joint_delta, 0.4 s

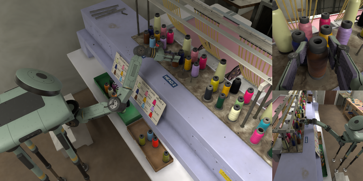R joints 42 112 -58 65 -136 78 43, 956 -176 566, 85 -41 -32, -43 -90 0, 42. Torso joints 610. Base. Camera 185 -1057 1561, 31 59 -75, 85 -53 -7

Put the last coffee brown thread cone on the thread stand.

R511479500532493506516515 B500500500
